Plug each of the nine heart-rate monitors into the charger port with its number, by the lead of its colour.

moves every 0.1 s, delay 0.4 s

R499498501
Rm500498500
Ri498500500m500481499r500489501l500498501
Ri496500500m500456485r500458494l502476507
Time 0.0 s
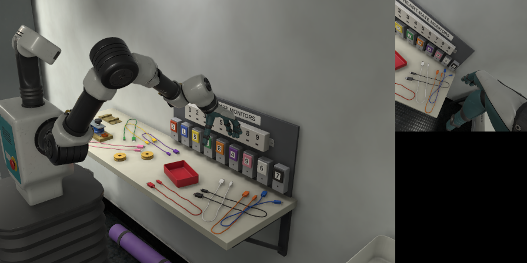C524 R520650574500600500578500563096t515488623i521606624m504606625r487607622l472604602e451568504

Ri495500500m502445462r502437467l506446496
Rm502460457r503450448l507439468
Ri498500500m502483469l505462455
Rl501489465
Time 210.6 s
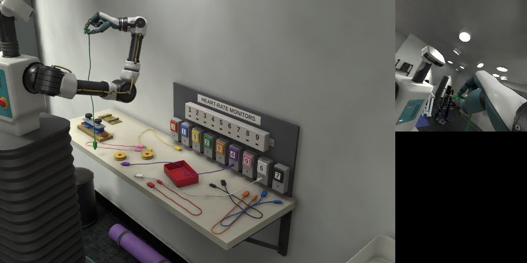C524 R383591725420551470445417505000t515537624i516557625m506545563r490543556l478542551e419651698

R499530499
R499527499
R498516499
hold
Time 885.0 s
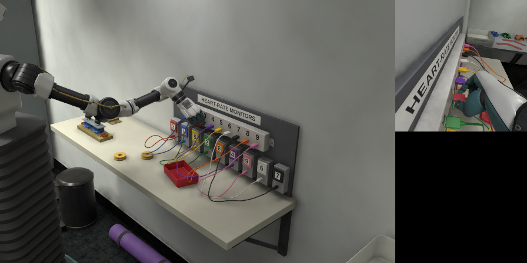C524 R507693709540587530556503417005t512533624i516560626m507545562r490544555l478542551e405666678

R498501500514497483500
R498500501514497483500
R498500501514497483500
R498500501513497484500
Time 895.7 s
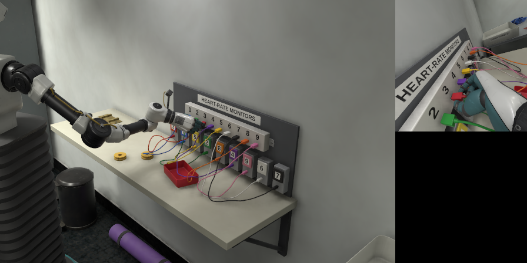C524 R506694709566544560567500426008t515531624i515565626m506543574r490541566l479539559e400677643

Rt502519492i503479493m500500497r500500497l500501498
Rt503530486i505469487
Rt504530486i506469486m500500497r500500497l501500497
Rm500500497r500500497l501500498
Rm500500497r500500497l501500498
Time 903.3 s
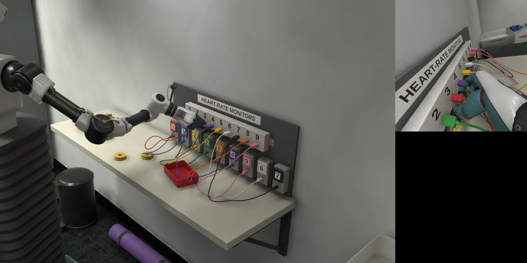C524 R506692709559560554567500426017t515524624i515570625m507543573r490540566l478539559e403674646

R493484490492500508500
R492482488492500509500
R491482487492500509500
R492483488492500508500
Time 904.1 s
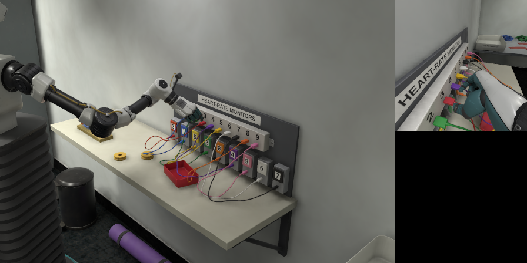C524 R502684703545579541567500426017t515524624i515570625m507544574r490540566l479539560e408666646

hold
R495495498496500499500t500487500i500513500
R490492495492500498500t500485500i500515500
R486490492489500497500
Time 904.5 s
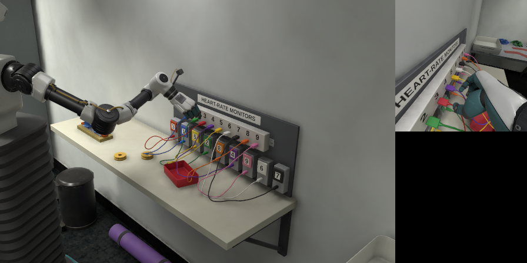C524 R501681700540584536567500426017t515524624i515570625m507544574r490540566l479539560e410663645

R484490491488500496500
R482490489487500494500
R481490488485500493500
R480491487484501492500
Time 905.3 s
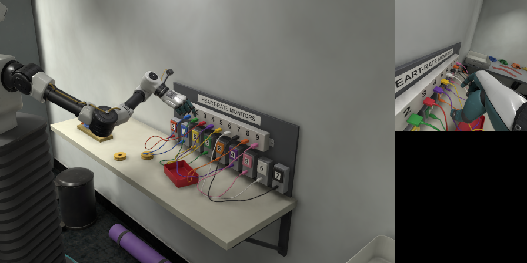C524 R492676694548587513566474429040t515509624i515584625m507544574r490540566l479539560e409663641

R478494486484501489500
R478494486485502490500
R477494486485503491500
R479494487488503492500
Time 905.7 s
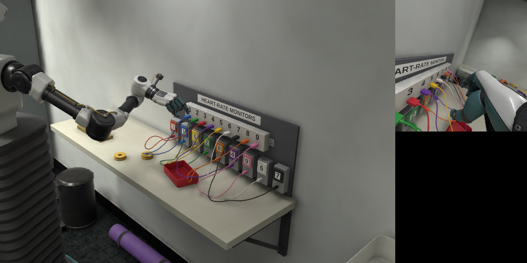C524 R484673688559580494560451437040t515509624i515584625m507544574r490540566l479539560e407666637

R484495490492503494500
R491496494496502496500
hold
hold
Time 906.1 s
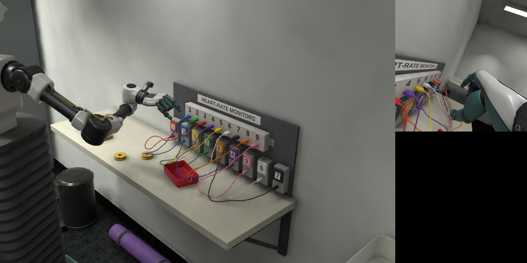C524 R476671681569569476551431448040t515509624i515584625m507544574r490540566l479539560e403668632

hold
hold
hold
R499499502
hold
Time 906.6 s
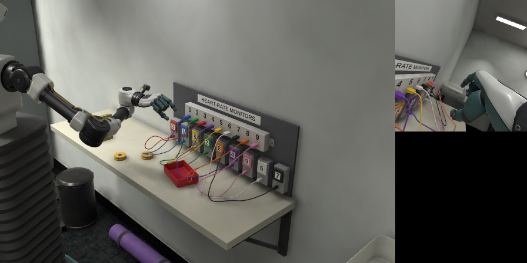C524 R473670679571564471546426451040t515509624i515584625m507544574r490540566l479539560e402669630

hold
hold
hold
hold
hold
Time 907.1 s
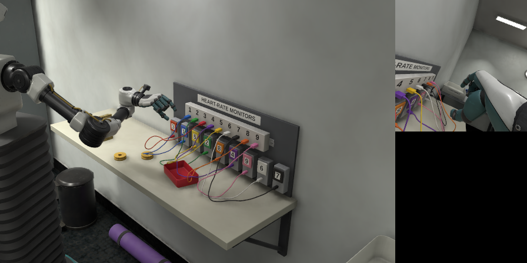C524 R473670679571564471546426451040t515509624i515584625m507544574r490540566l479539560e402670630

hold
hold
hold
hold
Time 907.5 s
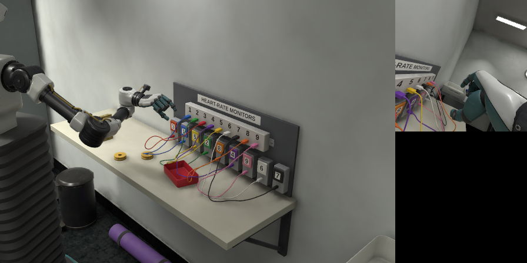C524 R473670679571564471546426451040t515509624i515584625m507544574r490540566l479539560e402670630

hold
hold
hold
hold
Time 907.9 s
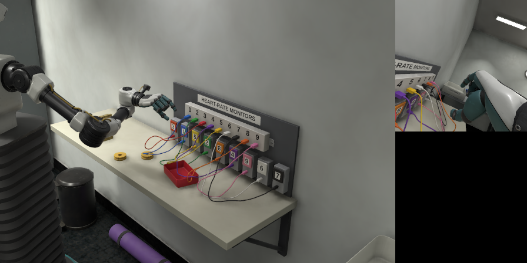C524 R473670679571564471546426451040t515509624i515584625m507544574r490540566l479539560e402670630

done
